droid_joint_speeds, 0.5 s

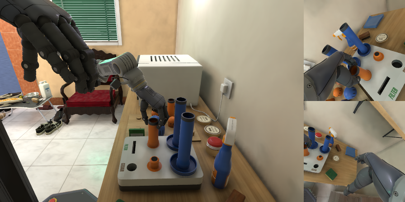R joints 85 104 -35 137 104 -110 81, 290 -270 412, 0 0 -100, 90 -44 0, 96, tips 15 -12 123, 21 106 124, 4 106 125, -13 107 122, -28 104 102. L joints 18 51 -74 94 32 -72 30, 489 -44 157, 2 0 -100, -82 57 -1, 33, tips 14 -22 124, 23 -70 125, 6 -70 126, -10 -43 56, -22 -42 51. Torso joints 568. Base. Camera 384 -543 488, 18 89 -43, 98 -20 0

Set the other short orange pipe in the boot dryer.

[0.00, 0.00, 0.00, 0.00, 0.00, 0.00, 0.00, 0.00, 0.000, 0.000, 0.000, 0.000, 0.000, 0.000, 0.000, 0.000, 0.000, 0.000, 0.000, 0.000, 0.000, 0.000, 0.000, 0.01, 0.13, 0.07, 0.09, 0.13, -0.13, 0.01, 0.40, 0.001, 0.025, 0.000, 0.000, -0.025, 0.001, -0.001, -0.025, 0.000, 0.001, 0.001, 0.011, -0.001, 0.003, 0.006, 0.000, 0.000, 0.000, 0.000]
